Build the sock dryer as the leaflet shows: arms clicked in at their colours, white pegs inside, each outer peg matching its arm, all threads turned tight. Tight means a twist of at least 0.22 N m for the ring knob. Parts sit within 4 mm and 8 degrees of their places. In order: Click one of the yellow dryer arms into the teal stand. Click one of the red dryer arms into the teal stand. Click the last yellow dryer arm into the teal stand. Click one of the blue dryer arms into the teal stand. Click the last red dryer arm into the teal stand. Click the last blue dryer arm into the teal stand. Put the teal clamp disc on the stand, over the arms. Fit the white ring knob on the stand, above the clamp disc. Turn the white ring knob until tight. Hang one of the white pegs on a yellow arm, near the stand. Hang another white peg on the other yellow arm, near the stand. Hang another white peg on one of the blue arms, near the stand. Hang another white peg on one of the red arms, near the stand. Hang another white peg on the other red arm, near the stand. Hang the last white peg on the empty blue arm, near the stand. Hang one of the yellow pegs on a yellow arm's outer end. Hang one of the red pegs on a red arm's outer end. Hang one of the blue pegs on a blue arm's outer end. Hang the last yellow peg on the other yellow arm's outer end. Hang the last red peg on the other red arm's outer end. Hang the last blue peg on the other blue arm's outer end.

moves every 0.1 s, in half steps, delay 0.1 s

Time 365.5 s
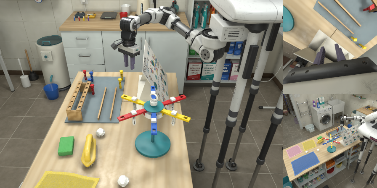C535 R485661547500600500426500568033e536614621

R475546601500520500500
R475546601500520500500
R474546599502520500500
R474546599502520502500
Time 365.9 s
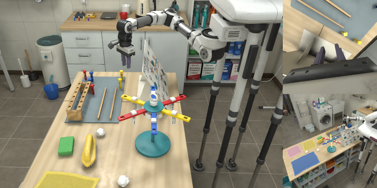C535 R479671569501600499438501578033e545620631

R475544601500520502500
R475544601500520500500
R475546601502520500500
R476546595502518500500
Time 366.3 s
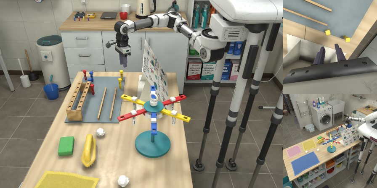C535 R473681591500600499450501587033e552626636

R479544587500518500500
R485540564500514502500
R491534533
R497524510
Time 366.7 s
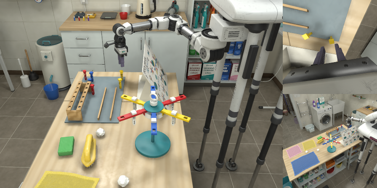C535 R469690609500600499462501592033e554631639

hold
hold
hold
hold
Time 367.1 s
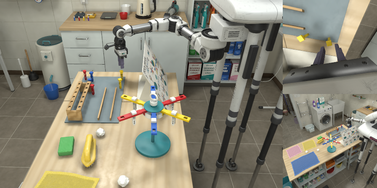C535 R468693610500600500462500593033e554633639

R500510498
R500520498
R498530496
R498534496
R500530498
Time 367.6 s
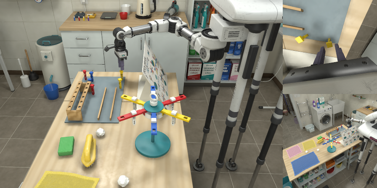C535 R468697610500600500462500593033e554635639

R500522500500500500467
R500512500
R500504500
hold
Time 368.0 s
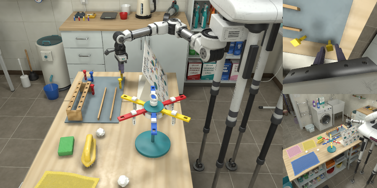C535 R468702610500600500462500593033e554637639

hold
hold
R500498500
R500486500
R500470498
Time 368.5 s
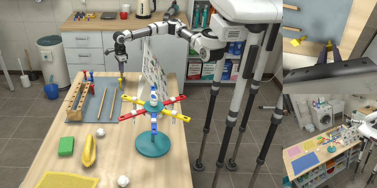C535 R468702610500600500462500593019e554637639

R502446486500504500500
R505428469500508500500
R506428439500512500500e487466487
R509438413500518500500e478470482
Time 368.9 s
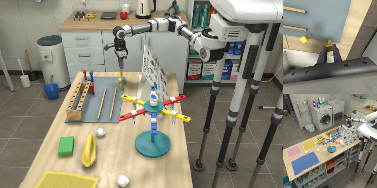C535 R469691607500600500465500594019e554631639

R510444402500522500500
R509444400500522500500
R509442400498522498500
R511442400498522498500
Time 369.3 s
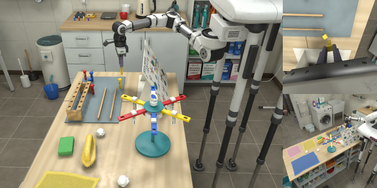C535 R471678587499600501479499598019e548624634

R509444400500522500500
R509444400500522500500
R511444400500522500500
R511444400500522500500
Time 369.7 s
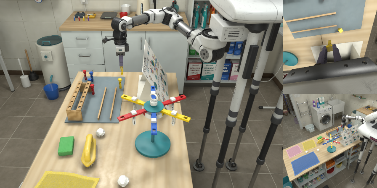C535 R473666565500600500496500600019e540615625

R509446398498524500500e462466442
R509448398498526500500e454490443
R511450398500526500500e455490438
R511452396500526500500
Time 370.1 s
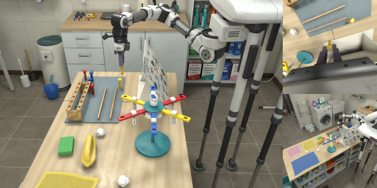C535 R475654543500600500514500599019e532608613

R511454394500524500500
R511460394498520500500e459492422
R511466392498518500500e457504420
R510474390500518500500e466492411
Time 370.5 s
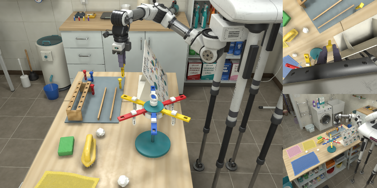C535 R478644520500600500532500595019e523604596

R512484388500518502500e476484406
R512494388498520502500
R511500394498520500500
R510506408500518500500
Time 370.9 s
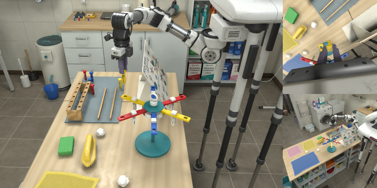C535 R481640496500600500545500589019e517602576

R506516441
R501522476498504502500
R500516496
hold
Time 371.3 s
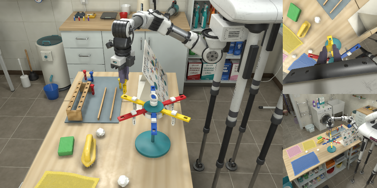C535 R482643482500600500553500585019e516602564

hold
hold
R502508502500500498500
R502516502500498496500
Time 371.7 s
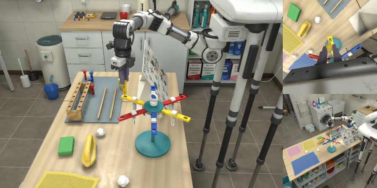C535 R482644482500600500553500585019e515602565

R500522502
R500526502
R500534500
R500544500
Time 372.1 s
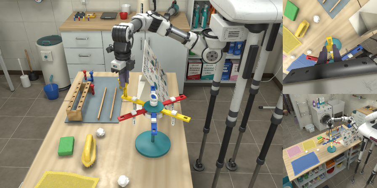C535 R482648483501600500552499585019e514604566

R500552500
R500552500
R500540500
R500526500
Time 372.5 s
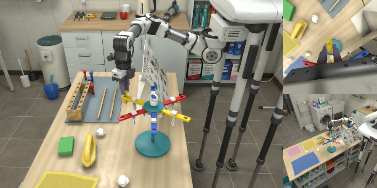C535 R482659483501600500552499585019e513609568

R500514500
hold
hold
R500502500500500498511
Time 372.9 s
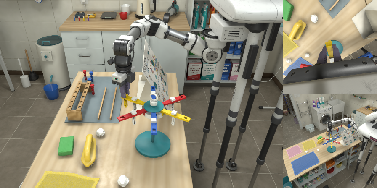C535 R482662483501600500552500585019e512610568

hold
hold
hold
hold
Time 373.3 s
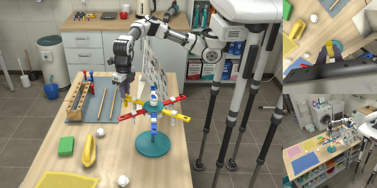C535 R482662483502600500552499585029e512610568

hold
R500496500
R500488500
R500472500
R500454500
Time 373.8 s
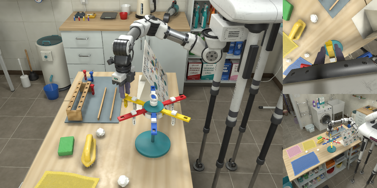C535 R482661483502600499552499585030e512610568

R500442500
R502440498
R500448500
R500466500
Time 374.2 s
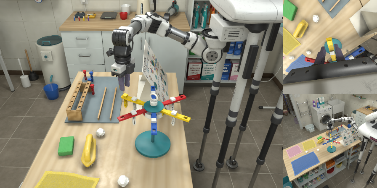C535 R482650483502600499552500585030e514605566

R500482500
hold
R500498500
hold
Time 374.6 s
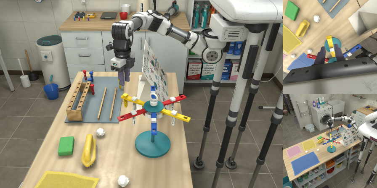C535 R482645483502600499552500585030e515603565

hold
B500498500
B499493500
B499485500
B499478500
